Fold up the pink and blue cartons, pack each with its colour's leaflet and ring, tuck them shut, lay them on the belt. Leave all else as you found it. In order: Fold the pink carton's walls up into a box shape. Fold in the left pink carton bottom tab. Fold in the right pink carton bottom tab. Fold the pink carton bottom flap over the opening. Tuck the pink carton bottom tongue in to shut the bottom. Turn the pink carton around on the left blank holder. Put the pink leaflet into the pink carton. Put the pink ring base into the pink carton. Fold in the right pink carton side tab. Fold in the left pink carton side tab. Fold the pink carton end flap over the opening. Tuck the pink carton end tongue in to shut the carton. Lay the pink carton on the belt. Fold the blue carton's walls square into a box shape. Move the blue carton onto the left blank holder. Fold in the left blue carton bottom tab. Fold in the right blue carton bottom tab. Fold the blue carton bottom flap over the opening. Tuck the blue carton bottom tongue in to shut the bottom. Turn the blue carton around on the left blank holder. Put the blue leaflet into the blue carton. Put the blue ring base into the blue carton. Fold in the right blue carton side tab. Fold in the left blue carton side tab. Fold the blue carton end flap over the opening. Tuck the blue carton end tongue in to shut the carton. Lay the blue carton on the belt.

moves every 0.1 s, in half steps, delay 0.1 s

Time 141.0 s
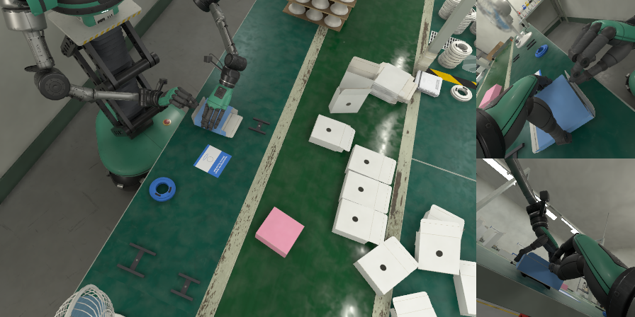C560 R473745448589527464525404490000t515537624i516556625m506544573r490540565l479539558e358712439 L492751442493600495547508588096t514518619i520389622m505392624r487391620l472397603e482694542

Rm500500501
hold
hold
R507498495496500486500
R516496493490498476500
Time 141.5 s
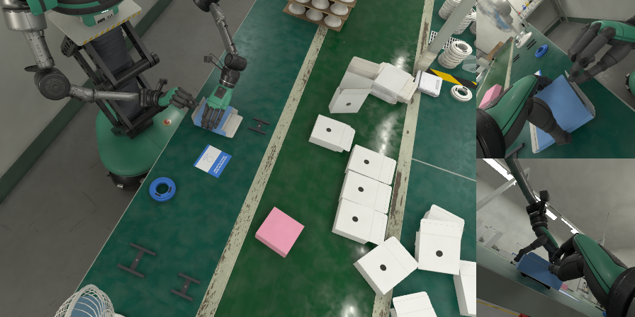C560 R473745447589527463525404490000t515536624i516557625m506544574r490540566l479539559e358712439 L492751442493600495547508588096t514518619i520389622m505392624r487391620l472397603e482694542

R520494493491498479500
R515494494
R500502500t501501500
R487510502501500498500t501502500 Lt503498501i501508503m499502500
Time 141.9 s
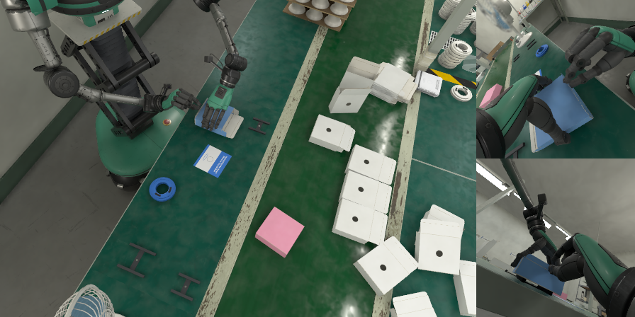C560 R476744446592515463514401495001t514534625i516557625m506544574r490540566l479539559e365712441 L492751442493600495547508588096t512518619i520389622m505392624r487391620l472397603e482694542

R489520503498500495500
R499520502497500494500
R509510496505502512500
R510498494514502536500
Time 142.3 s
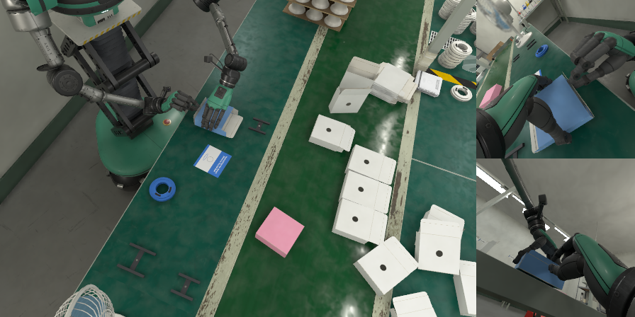C560 R475747447592512463511401496000t515537624i516558625m506544574r490540566l479539559e367713444 L492751442493600495547508588096t514519619i520389622m504392624r487391620l472397603e482694542

R508494493519500547500
R507496495520498550500t499499500
R506498497517498547500
R503498499516500541500t499499500i500499500
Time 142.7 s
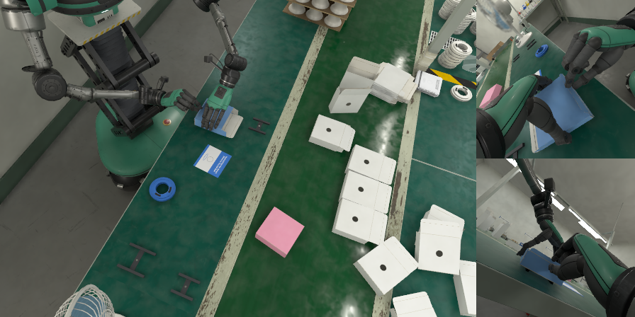C560 R476748446583545467542411483000t515537624i516559625m506544574r490540566l479539559e357711438 L492751442493600495547508588096t514519619i520389622m504392624r487391620l472397603e482694542

R497500501509500528500t500499500
R495506502i500498500
R490514501497500494500
R485520503492500477500i500496499
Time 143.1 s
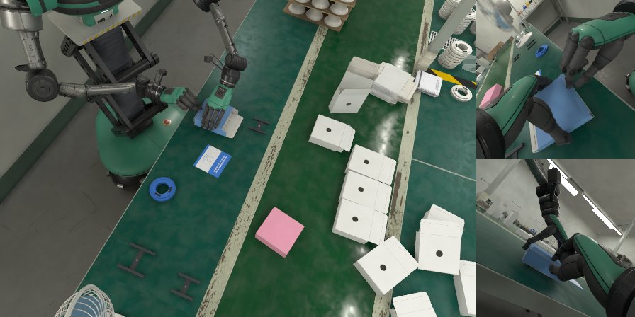C560 R475748447575559470555419478001t515536624i515560626m506544574r490540566l479539559e351711436 L492751442493600495547508588096t514519619i520389622m504392624r487391620l472397603e482694542

R484522505489500471500i501495499
R489522503489500471500i501494499
R497520501490500474500 Lt501497501i500507502m501502500
R506514497490500476500i501494498
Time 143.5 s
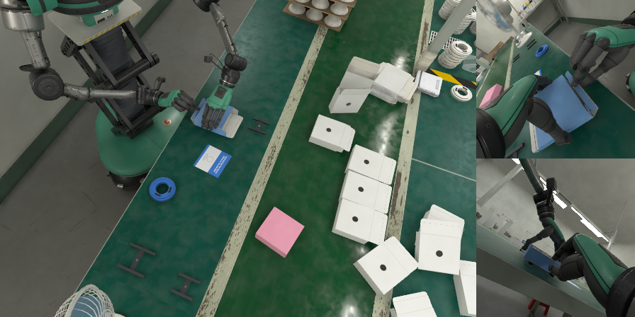C560 R473751447584542466539409485000t515536624i516559626m506544574r490540566l479539559e354712439 L492751442493600495547508588096t514519619i520389622m504392624r487391620l472397603e482694542

R512508495492500477500
R514506496493500480500i501494498
R511500497
R508494498498498499500
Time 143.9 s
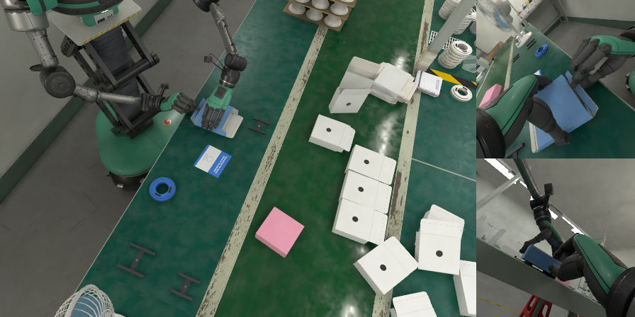C560 R475751447589527464525404490001t515535624i516559626m506544574r490540566l479539559e361713442 L492751442493600495547508588096t514518619i520390622m504392624r487391620l472397603e482694541

R509486496500498500500t500501500
R511482497t500503500i500495499
R510480499
R510480499500500500500t500507499i500499500
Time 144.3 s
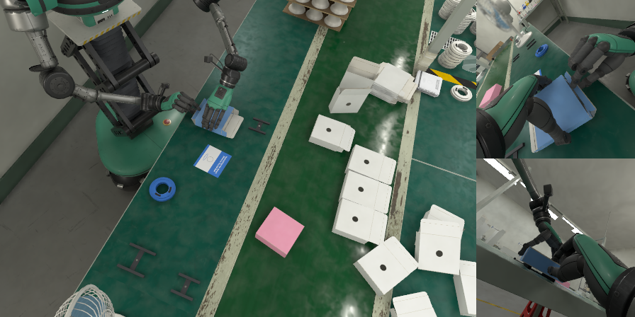C560 R476749446589528465526404490003t515530626i517553624m506544574r490540566l479539559e361713441 L492751442493600495547508588096t513518619i520390622m504392624r487391620l472397603e482694541

R512486495t501510498i499500500
R513494493t501510497i499501500
Rt501511497i499503500
R504496497t501510497i500503500
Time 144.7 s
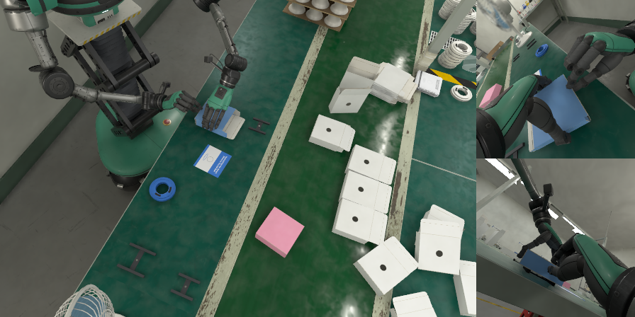C560 R477748446589529465527404489000t515534625i516554625m506544574r490540566l479539559e361712441 L492751442493600495547508588096t513518619i519390622m504392624r487391620l472396603e482694541

R488492505
R476488510t501508498i500502501 Lt503497501i502505502m499502501l500501501
R478486511t500504499
R487486507t499497501
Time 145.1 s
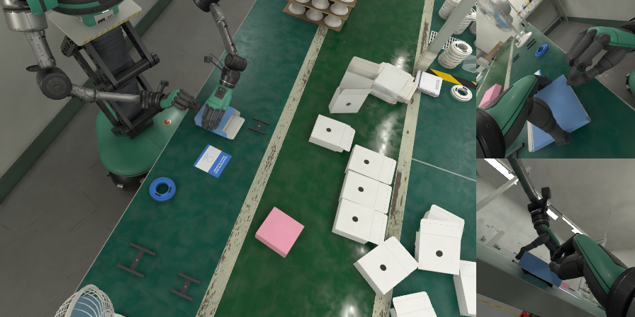C560 R474747447589528464526404490000t516542623i516557625m506544574r490540566l479539559e359712440 L492751442493600495547508588096t515518619i520390622m504392624r487391620l472396603e482694541

R496490500t499494502 Lt500496502i501506503m500503501l500502501
R498494499
R500498500
Lt498497501r500499500l499500500
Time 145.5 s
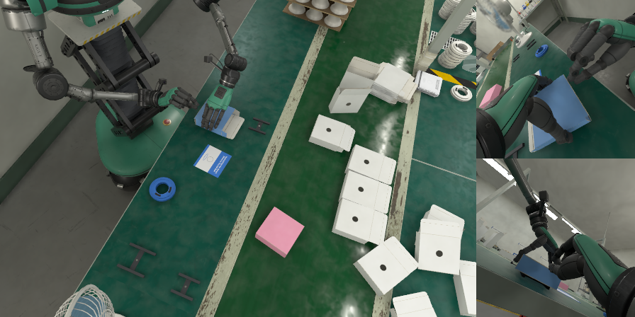C560 R473745447589528464526404490000t515537624i516558626m506544574r490540566l479539559e357712439 L492751442493600495547508588096t516518619i520389622m504392625r487391620l472398604e482694542

Rt500499500 Lt498499500i501506502m500501500
hold
hold
R505506487 Lt498498501r500501500
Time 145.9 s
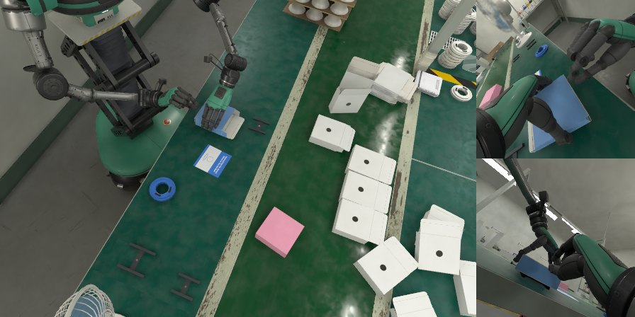C560 R473745447589528465526404490000t515536624i516558626m506544574r490540566l479539559e357712439 L492751442493600495547508588096t516519619i520390622m504392624r487390620l472398604e482694542

R509512475
R515510477 Lm501501500
R518504485 Lr500499500
R518500492 Ll499500500
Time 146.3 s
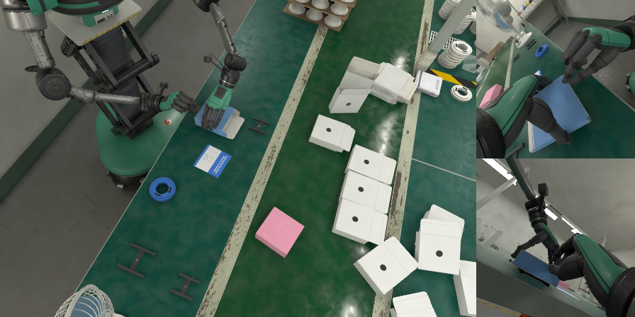C560 R475746444589528465526404490000t515536624i516558626m506544574r490540566l479539559e359712439 L492751442493600495547508588096t515520619i520390622m504392624r487391620l472398604e482694542

R516500493
R516500493
R517500491
hold
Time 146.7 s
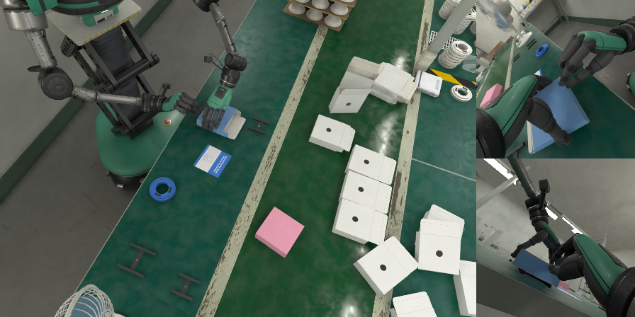C560 R478747443589528465526404490000t515536624i516558626m506544574r490540566l479539559e361712439 L492751442493600495547508588096t512520619i520390622m505392624r487390620l470398604e482694542

R506498497
R491496504 Lt503497501m499501500r500501500
R476494510
R475490511
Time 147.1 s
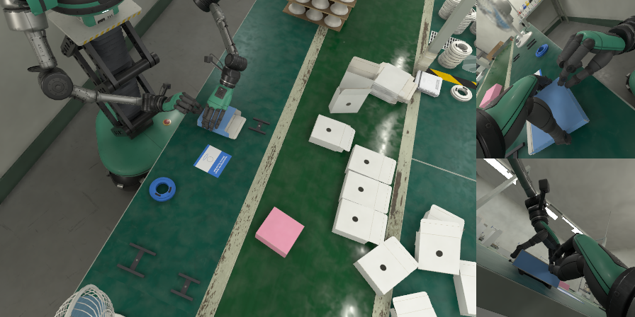C560 R477746443589528465526404490000t515536624i516558626m506544574r490540566l479539559e361712439 L492751442493600495547508588096t513519619i520389622m504392624r487391620l471398604e482694542

R485488506
R495492502
hold
hold
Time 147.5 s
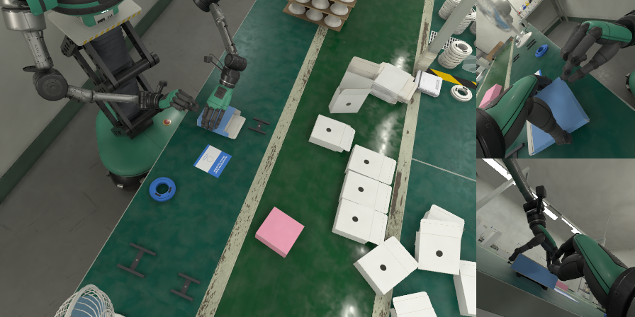C560 R474744444589528465526404490000t515536624i516558626m506544574r490540566l479539559e357711438 L492751442493600495547508588096t514519619i520389622m504392624r487391620l471398604e482694542

hold
R500498500
hold
hold
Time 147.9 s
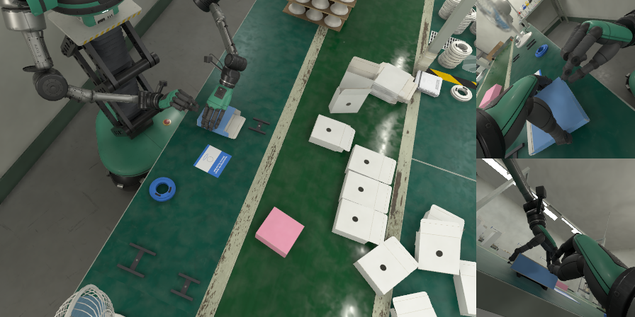C560 R474744444589528465526404490000t515536624i516558626m506544574r490540566l479539559e357711438 L492751442493600495547508588096t514519619i520389622m504392624r487391620l471398604e482694542

hold
hold
hold
hold
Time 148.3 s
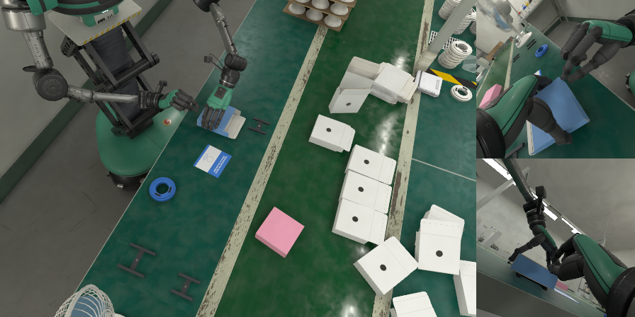C560 R474744444589528465526404490000t515536624i516558626m506544574r490540566l479539559e357711438 L492751442493600495547508588096t514519619i520389622m504392624r487391620l471398604e482694542

hold
R487506518
R474510526503502504500
R459498491511508518500 Lm501501500r500499500
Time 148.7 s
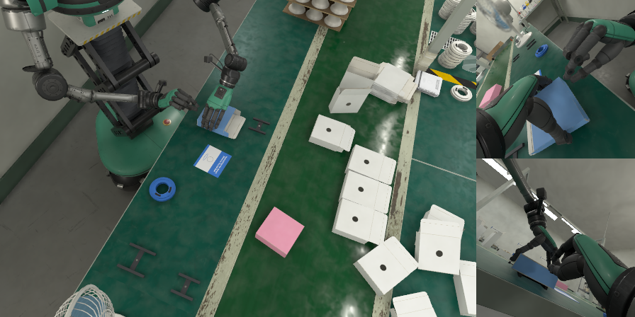C560 R473745446589528465526404490000t515536624i516558626m506544574r490540566l479539559e357712438 L492751442493600495547508588096t515519619i520389622m504392624r487391620l471398604e482694542

R452480439520516530500 L499506502503494499500
R446468412523518536500e413464451 L499500502503458499500t499498500e494514536
R446468412524518539500e422458451 L499492502503420499500r500501500e471540559
R450470417524518539500e433454456 L501486503501398498500t499498501e456550558
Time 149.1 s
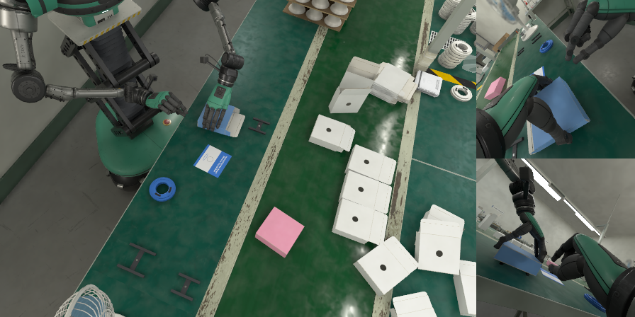C560 R462742434577550461543414474000t515536624i516558626m506544574r490540566l479539559e343708433 L492751442494600495531507595096t515519618i521389622m505392624r487390620l471398604e482695544

R451470420522518538500 L504480500499394497500e448548535
R451470415524518539500 L506476494499392497500t500495502m499501501l501499499
R449472412526518540500 L508478491499388497500
R448474409525520542500 L511482488497384496500t500494502i499506503m499502501
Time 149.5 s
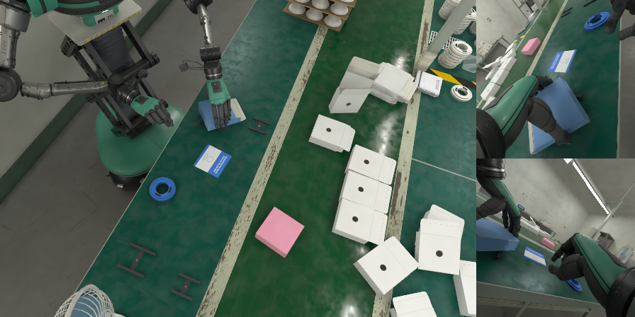C560 R451737418555575464559434454000t515536624i516558626m506544574r490540566l479539559e331698424 L492748442499600493459506591096t514519619i521389622m504392624r487391620l472400605e472704552

R448474409525520542500e484428447 L514490487499384497500e431532422
R463480436519514531500 L511500488499386497500e466504410
R483490470 L510508487500386496500e480486397
L509512492500386496500e468480386
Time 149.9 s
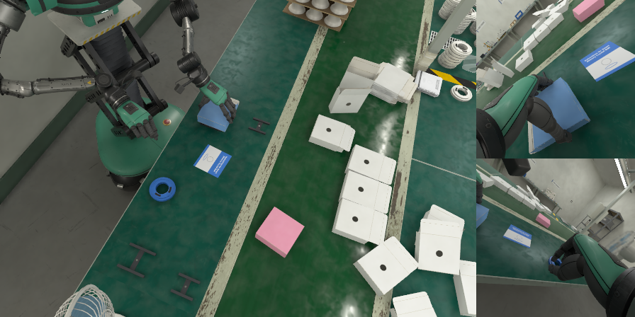C560 R441733402532590471566457439000t515536624i516558626m506544574r490540566l479539559e327685414 L495747439505600494406506535096t515517620i521388622m504392625r487391620l473401605e460710538

L504514493501386498500i500508503m501503500e465466379
R499500502 L500512496501402498500e484452394
L497508496502424497500t498496501e500446418
L500504500502454497500t500498500i500503501m500501500l500499499e503462449
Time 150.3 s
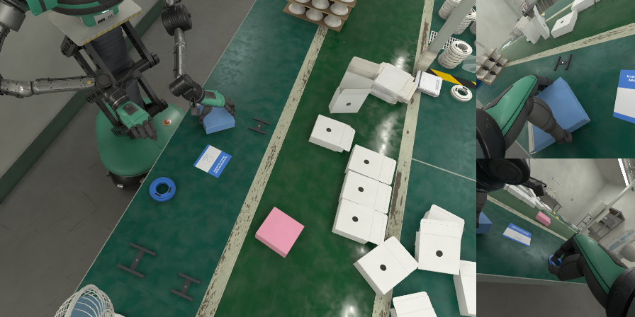C560 R441733402531591471566457439000t515536624i516558626m506544574r490540566l479539559e327685414 L496751438508600499407507464096t515517620i521389622m504392624r487391620l473401605e454704516

L499502502501480498500t500501500i499500500m499500500l500499500
Lt501501500i499499500m499499500r500499499
Lt500502499i500499499m499498499r500498499l500497499
Lt498502499i500499499m500497499r500497498l500497499
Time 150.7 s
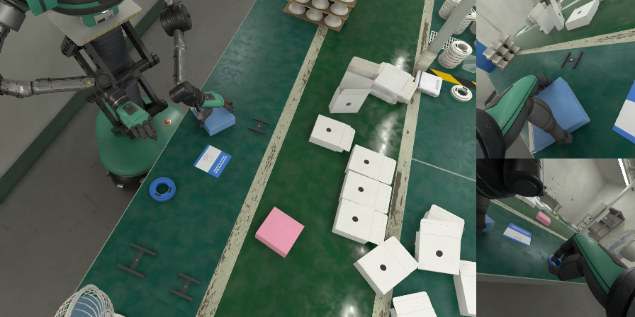C560 R441733402531591471566458439000t515536624i516558626m506544574r490540566l479539559e326685414 L496751438509600501413508451096t515519619i521387621m504391624r487391619l473400605e455699509

Lt500503498i500496497m500496498r500495497l500497498
Lt504506497i500493494m500493496r500495497l499493496
Lt501505496i500492493r500496498l499490493
Lt499502498i500497496r500497499l499490493
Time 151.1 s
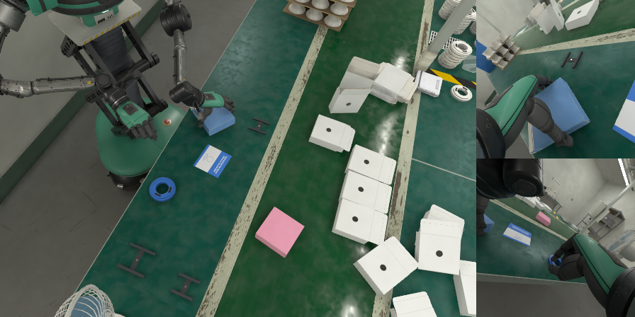C560 R441733402531591471566457439000t515536624i516558626m506544574r490540566l479539559e326685414 L496751438509600501413508451096t516525616i521383619m504385621r487385616l473394601e455699510

Lt499498501i500501500
Lt502497502i500503502
L502498501i500502502
L502474501t500499501i500501501e516494504
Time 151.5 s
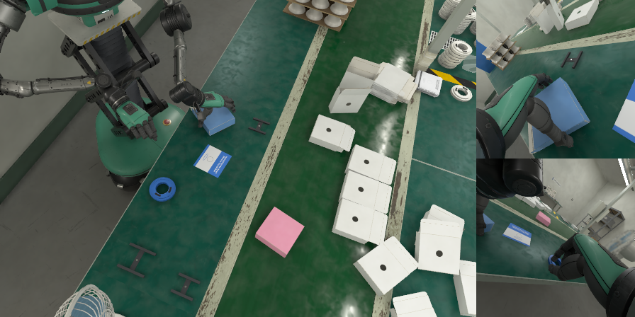C560 R441733402531591471566457439000t515536624i516558626m506544574r490540566l479539559e326685414 L496751438509600501413508451096t516524616i521383617m504383620r487383616l472387596e455699510

L500444500e535486508
L500442500499532502500e555494538
L500470504499574502500e564514582
L499496511500602500500
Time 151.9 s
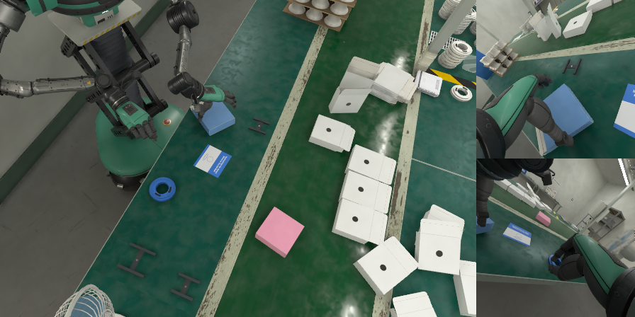C560 R441733402531591471566457439000t515536624i516558626m506544574r490540566l479539559e326685414 L496742438509600499407508464096t516523617i521384618m504383620r487383616l472387596e461698513

L497504510500610500500
L496500507499612502500
L497498505499612502500
L497500505500612500500
